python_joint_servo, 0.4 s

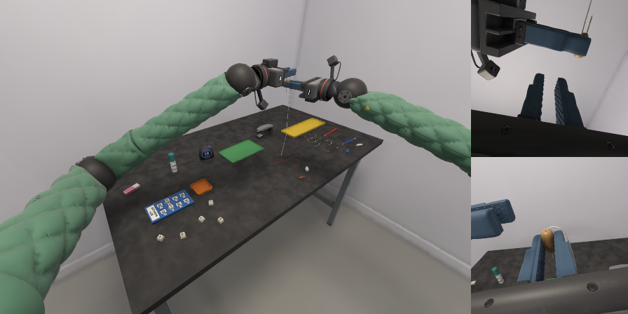R joints 77 53 -66 105 -95 16 0, 904 -149 1208, 64 76 -3, 77 -64 1, 13. L joints 73 25 -57 106 37 -36 37, 861 -137 1257, 64 -77 0, 77 64 0, 16. Torso joints 609. Camera 153 1 1387, 83 5 -56, 6 -100 0
right.servo_j([1.345, 0.918, -1.152, 1.833, -1.663, 0.286, -0.005])
right.gripper.move(0.013)
left.servo_j([1.271, 0.428, -0.987, 1.845, 0.646, -0.636, 0.643])
left.gripper.move(0.016)
torso.move(0.609)

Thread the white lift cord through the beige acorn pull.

right.servo_j([1.456, 0.815, -1.252, 1.734, -1.687, 0.537, 0.058])
right.gripper.move(0.000)
left.servo_j([1.353, 0.474, -0.956, 1.892, 0.745, -0.700, 0.646])
